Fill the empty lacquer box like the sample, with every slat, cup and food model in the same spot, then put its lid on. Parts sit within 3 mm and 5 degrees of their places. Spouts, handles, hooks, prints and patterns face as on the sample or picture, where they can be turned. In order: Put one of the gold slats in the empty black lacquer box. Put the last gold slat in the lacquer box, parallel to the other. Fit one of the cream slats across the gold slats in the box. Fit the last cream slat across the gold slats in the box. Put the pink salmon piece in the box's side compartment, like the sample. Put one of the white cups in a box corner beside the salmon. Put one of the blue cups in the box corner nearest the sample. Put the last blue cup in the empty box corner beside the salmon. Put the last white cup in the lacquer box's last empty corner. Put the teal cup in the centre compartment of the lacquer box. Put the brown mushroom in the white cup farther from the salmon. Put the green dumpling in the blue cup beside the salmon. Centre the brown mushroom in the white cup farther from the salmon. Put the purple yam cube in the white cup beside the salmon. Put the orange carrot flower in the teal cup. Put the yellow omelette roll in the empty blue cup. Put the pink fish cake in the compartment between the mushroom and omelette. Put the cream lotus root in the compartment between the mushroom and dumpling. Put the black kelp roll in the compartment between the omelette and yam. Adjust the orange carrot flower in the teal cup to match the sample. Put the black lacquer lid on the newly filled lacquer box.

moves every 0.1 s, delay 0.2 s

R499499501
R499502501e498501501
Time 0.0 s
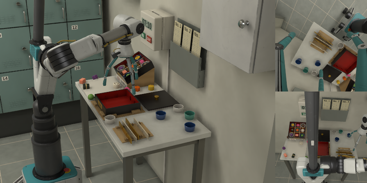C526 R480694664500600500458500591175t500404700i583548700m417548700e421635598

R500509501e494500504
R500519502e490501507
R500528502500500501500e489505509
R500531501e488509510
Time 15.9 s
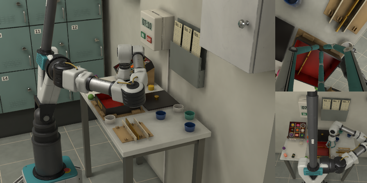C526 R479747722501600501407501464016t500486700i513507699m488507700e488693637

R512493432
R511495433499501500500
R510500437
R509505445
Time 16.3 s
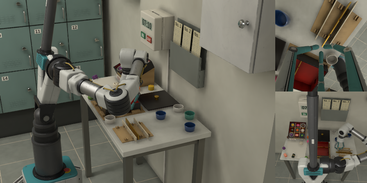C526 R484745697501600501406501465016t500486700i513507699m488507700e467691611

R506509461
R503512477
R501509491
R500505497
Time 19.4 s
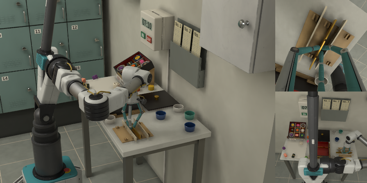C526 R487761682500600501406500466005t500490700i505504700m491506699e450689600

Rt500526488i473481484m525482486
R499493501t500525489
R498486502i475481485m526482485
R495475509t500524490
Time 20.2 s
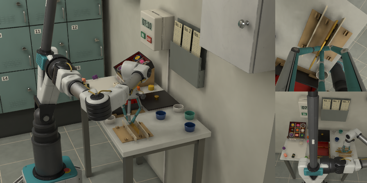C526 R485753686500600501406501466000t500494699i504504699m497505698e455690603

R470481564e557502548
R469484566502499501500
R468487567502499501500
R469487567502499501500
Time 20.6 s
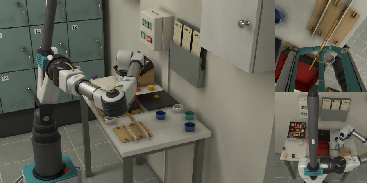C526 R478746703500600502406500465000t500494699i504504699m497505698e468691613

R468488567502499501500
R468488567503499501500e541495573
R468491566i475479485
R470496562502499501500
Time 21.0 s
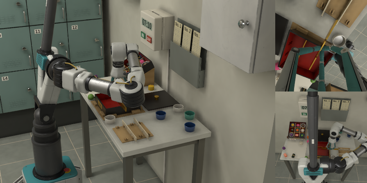C526 R467742727498600505407500464000t500494699i504504699m497505698e491691642

R473503555502499501500
R481510539
R489514522
R495512508
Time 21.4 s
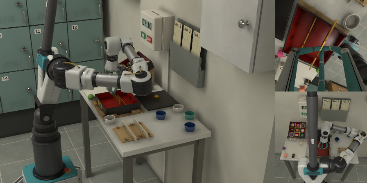C526 R459743746498600506407500463000t500493699i504504699m497505698e499690664

hold
Ri476478484
hold
hold
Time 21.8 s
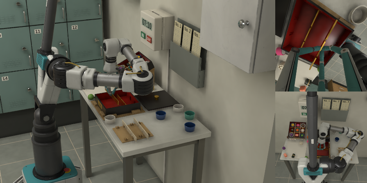C526 R458746748497600507407500463000t500493699i504504699m497505698e499691666

R498499501500504499500
R498499501500507498500
R498501501500507498500
R498503501
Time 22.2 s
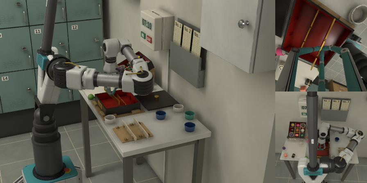C526 R458746748498600507406501466000t500493699i505503699m497505698e499691666

R499505500
R499506500499501500500
R499506499
R499506499
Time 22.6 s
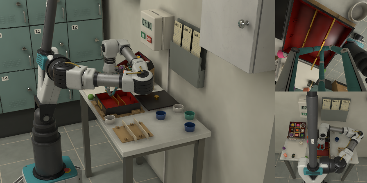C526 R458747748499600507405502469000t500493699i505503699m497505698e499692667

R499506499498500499500
R499506500497500498500
R498506502496500498500
R498507503495500498500
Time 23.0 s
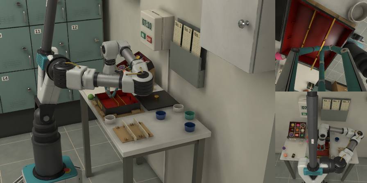C526 R458750747500600505405502469000t500493699i505503699m497505698e499693667

R498510503
R498513502497500499500
R499515501
R499516501
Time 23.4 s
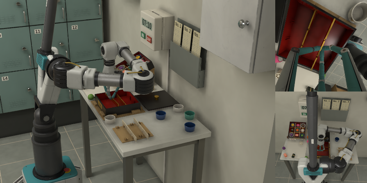C526 R458753748501600501405502469000t500493699i505503699m497505698e500694671

R498516501
R499519500t499524490i472483485m524483486
R499517500t499524490e498507495
R499513500t499524490
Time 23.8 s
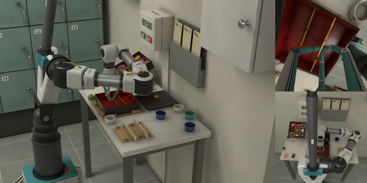C526 R458756748502600500405502469000t500493699i506503698m499504697e500695672

Rt499524490
R499507500t499524490
Rt499523490
Rt500520491
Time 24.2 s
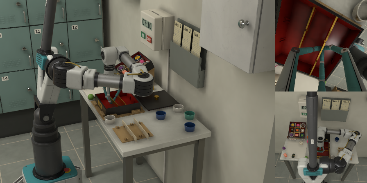C526 R458761748502600500405502469000t500498697i506499698m500504696e500697671

Rt500495502i498504501m492498504
Ri495503501m494496504
Rt500502499i490500497m498494500
Rt500515494i478492490m515488491
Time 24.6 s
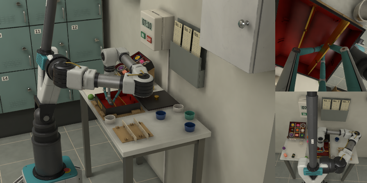C526 R458761748502600500405502469000t500494699i508500700m498504699e500697671

Rt500524489i469485483m527482484
R498497501t500524490i469485483
R498494501m525482485
R498489501i468487483
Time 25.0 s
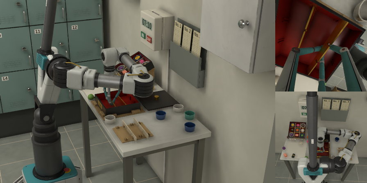C526 R458761748502600500405502469000t500496698i507499699m501504697e500697671

R499484500
R499478500m512481490
R499472500t500510496i479499492m505484495
R498468501
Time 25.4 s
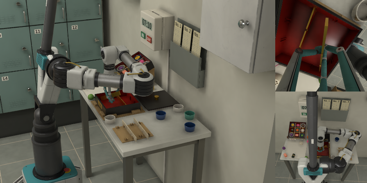C526 R458757748502600500405502469017t500510693i496486692m520501689e500695671

R498467501t500505499i485503496m498488499
R498471501t500491505i502513505m482497508
R499476501t500487507i507516507m477500510
R499485500
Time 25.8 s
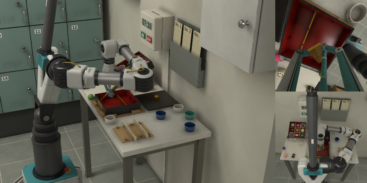C526 R458747748502600500405502469017t500510694i496486694m520501691e500690672

Rt500490504
hold
hold
hold
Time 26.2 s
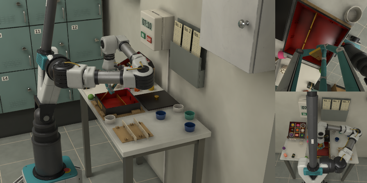C526 R458743748502600500405502469009t500506697i501488697m516503694e500688673

R499502499500496500500
R500506498500491500500
R501510497500484500500
R502512497499479501500
R502513497499475501500
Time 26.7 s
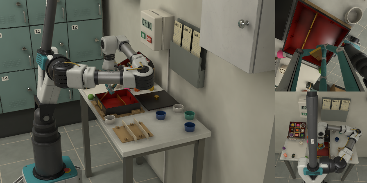C526 R458745747502600500407502464009t500506697i501488697m516503694e500689672

R502514497499474501500
R501514497500474500500
R501514497500476500500e498508489
R500514498500482500500
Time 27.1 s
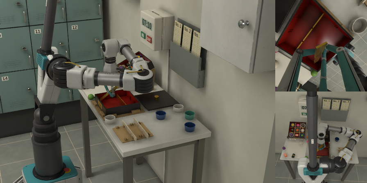C526 R459749746500600500419500441009t500506697i501488697m515503694e500693670

R500514499500489500500
R499514499
R500512500
R499508500500499500500
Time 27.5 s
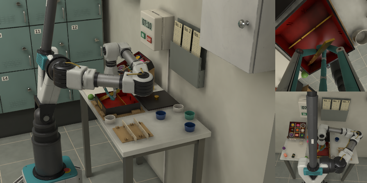C526 R460754745500600500432500427009t500506697i501488697m515503694e499695668

hold
hold
hold
hold
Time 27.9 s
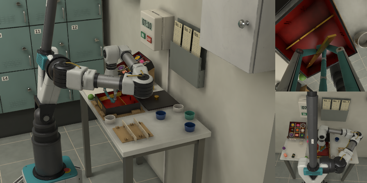C526 R460757745500600500433500426009t500506697i501488697m515503694e499696667

R498502500
R497504501500499500500
R496507501500498500500
R496508501
R495509501500497500500
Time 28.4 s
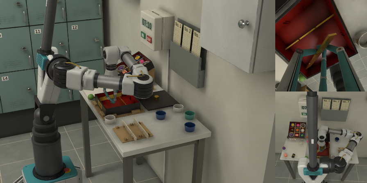C526 R459758745500600500434500425009t500506697i501488697m515503694e499697667

R495509501
R496509501500497500500
R496508501
R497505501
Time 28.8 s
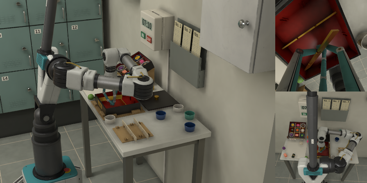C526 R458761745500600500436500423009t500506697i501488697m515503694e499699668

hold
hold
hold
Ri502512503m483499506
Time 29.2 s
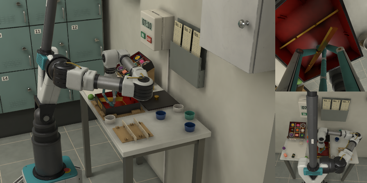C526 R458763746500600500437500423009t500506697i501488697m515503694e499700668

Rt500489503i504513503m481501506
Rt500484503i508515503m477503506
Rt500481503i511517503m474505506
Rm474505506
Rm484504503
Rt500498500i500504500m496500500
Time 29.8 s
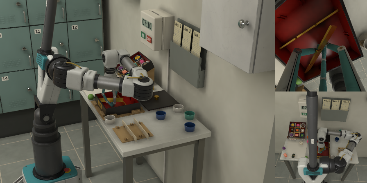C526 R458763746500600500437500423005t500491699i511500699m497506698e499700668

hold
Rm499499500
hold
hold
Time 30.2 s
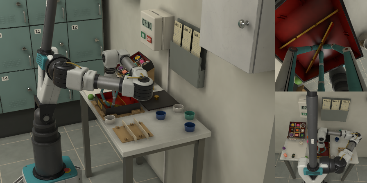C526 R458763746500600500437500423014t500486700i512506700m489507699e499700668

hold
R497499501500499500500
R496498502500498500500
R494498503500496500500
R494497503500495499500
R493497503
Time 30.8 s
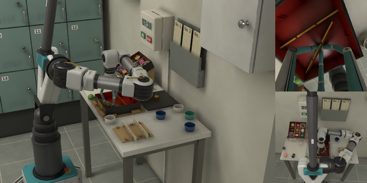C526 R457763746500600500438500422014t500486700i511507700m488507699e499700669

R494497503499496500500
hold
hold
R498499501
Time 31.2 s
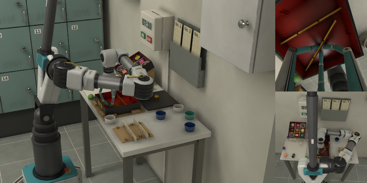C526 R456762747500600500441500419014t500486700i511507700m488507699e500700671

hold
hold
hold
Rt500503500i497498500m502499500
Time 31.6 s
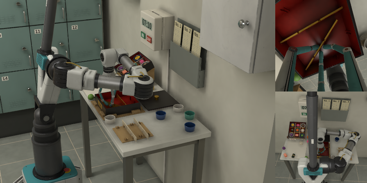C526 R456762747500600499442499419014t500486700i511507700m488507699e500700672

R498498500t500505500i495497500m504498500
R499497500t500505500i495497500m504498500
R499496500t500505500i495497500m504498500
Rt500500499i499499499m504497500
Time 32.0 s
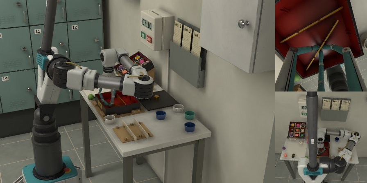C526 R455762747500600499442499419009t500489700i509505700m490506699e500700672

Rt500500499m504497500
Rm505497500
Rt500507498i492495497m505496497
Rt500517494i481488491m516490491
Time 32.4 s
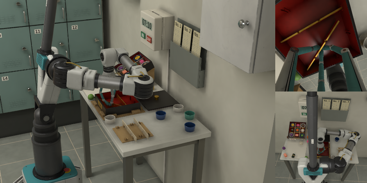C526 R455761747500600499442499419004t500489700i507504700m494504700e500699671

Rt500525490i471483485m526484485
Rt500525489i470482483m528483483
R498495501
R498490501t500523490
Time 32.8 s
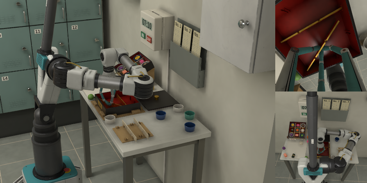C526 R456761747500600499442499419000t500492699i504503699m496503699e500699671

R498480501
R499472501
R499469500500501500500
R499471500501504500500
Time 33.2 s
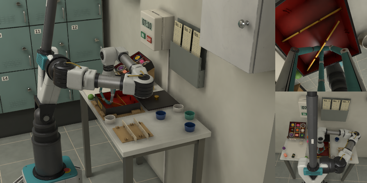C526 R455759747500600499442499419000t500492698i504503699m496503699e500698672

R499478500502513501500
R500484500503523501500e498491486
R502489500503530502500e498494482
R503492501503533503500
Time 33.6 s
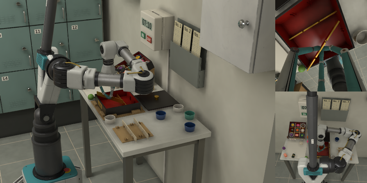C526 R455750747500600500438500421000t500492698i504503699m496503699e500694672

R504495502503532504500
R505497502503528503500
R503498502502520502500
R501499501
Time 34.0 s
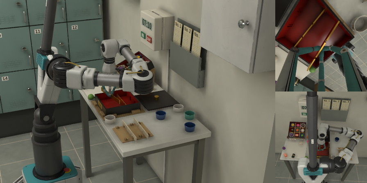C526 R456747747497600504416500446000t500492698i504503699m496503699e500692668

hold
hold
hold
hold
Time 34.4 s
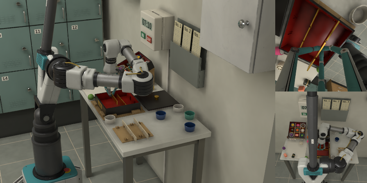C526 R457747748496600507408499461000t500492698i504503699m496503699e499692666

hold
R499501500
R500503500500500499500
R500504499
R499505500
R499505500
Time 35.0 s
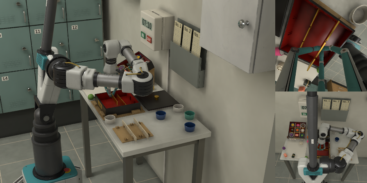C526 R458748748497600507408500462000t500492698i504503699m496503699e499692665

R499506500
R499506499
R500506498
R499506499499501499500
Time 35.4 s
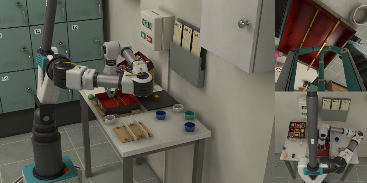C526 R458750747497600507408500462000t500492698i504503699m496503699e499693665

R499506501497501498500
R498506502496500498500
R498506502495500498500
R498505502
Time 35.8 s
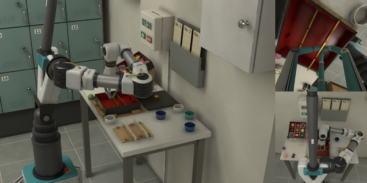C526 R458752747498600505407500462000t500492698i504503699m496503699e499694666

hold
R499500501499500499500
hold
hold
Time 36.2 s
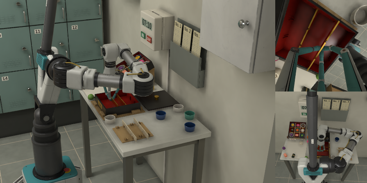C526 R458754747499600501407500462000t500492698i504503699m496503699e500695669

hold
R499504501
R498509501
R498514501
R498516501
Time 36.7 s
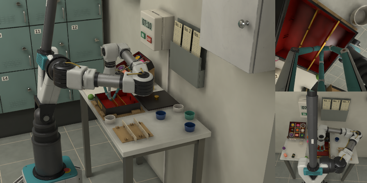C526 R458754747500600501407500462000t500492698i504503699m496503699e500695669

R499516500
R499515500
R499511500
R499508501
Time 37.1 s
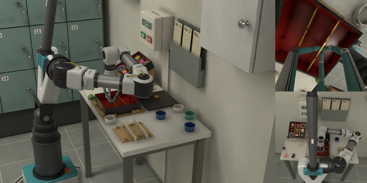C526 R458759747500600501407500462000t500492698i504503699m496503699e500698669

R498505501
hold
hold
R499501500
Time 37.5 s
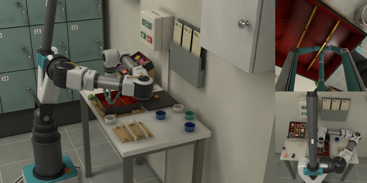C526 R458762747500600501407500462000t500492698i504503698m497503699e499699669

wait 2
Rt500517493i478486489m521487489
R499501501499500500500t500506498i492495497m507495497
Rt500499500i501500500m499500500
Rt500499500i501501500m499500500
Rt500499500i501500500m499500500
Rt500498500i501500500m499501500
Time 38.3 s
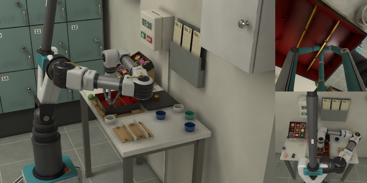C526 R458762747500600501407500462001t500491699i504504699m495504699e499700669

Rt500496500i503501500m497501500
R499499500i504501499m497501499
Rt500500499
Rt500502500i501500500
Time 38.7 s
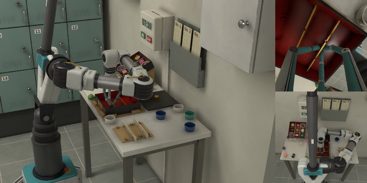C526 R458763747500600500407500462008t500487699i507506699m492506699e499700669

Rt500501501i502501501m498501501
Rt500499501i502501501m497501501
Ri502501501
Rt500498500
Ri501500500
